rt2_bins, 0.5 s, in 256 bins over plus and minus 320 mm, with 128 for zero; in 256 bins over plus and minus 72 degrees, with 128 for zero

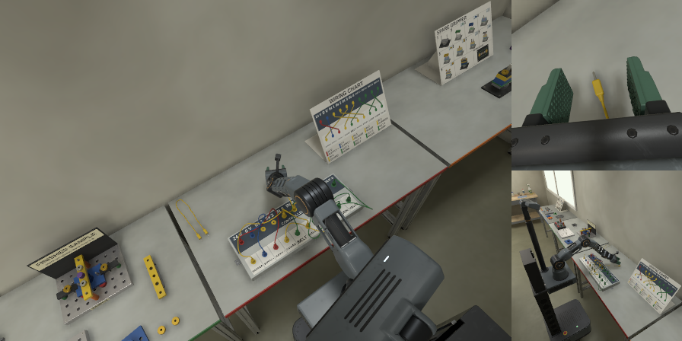R 718 -90 85, 73 -42 -54, -50 -87 0, 60. Base. Camera -36 319 1287, 55 -22 -81, -54 -83 -13

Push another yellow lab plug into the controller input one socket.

0 129 128 123 127 127 129 93 128 128 128
